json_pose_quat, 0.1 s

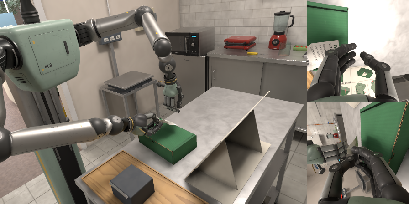R 541 88 1014, 35 83 -42, -16 -39 -91, 0, tips 0 -7 144, 23 -6 143, 0 6 148, -23 -5 143. L 584 235 1029, 6 17 -98, 38 91 18, 10, tips 0 15 145, 23 -13 147, 0 -13 147, -23 -13 147. Base. Camera 917 -616 1516, -43 79 -44, 90 42 -11
{"right": {"position": [0.541, 0.088, 1.014], "rotation": [0.526, -0.827, 0.165, -0.109], "gripper": 0.000, "thumb": [0.000, -0.007, 0.144], "index": [0.023, -0.006, 0.143], "middle": [0.000, 0.006, 0.148], "ring": [-0.023, -0.005, 0.143]}, "left": {"position": [0.584, 0.235, 1.029], "rotation": [0.012, 0.194, 0.977, 0.088], "gripper": 0.010, "thumb": [0.000, 0.015, 0.145], "index": [0.023, -0.013, 0.147], "middle": [0.000, -0.013, 0.147], "ring": [-0.023, -0.013, 0.147]}, "base": [0.000, 0.000, 0.000]}

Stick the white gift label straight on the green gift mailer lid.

{"right": {"position": [0.549, 0.090, 1.004], "rotation": [0.525, -0.826, 0.169, -0.111], "thumb": [0.000, 0.001, 0.141], "middle": [0.000, -0.011, 0.139]}, "left": {"position": [0.594, 0.224, 1.016], "rotation": [0.012, 0.199, 0.976, 0.088], "thumb": [0.000, 0.014, 0.145]}, "base": [0.000, 0.000, -0.001]}
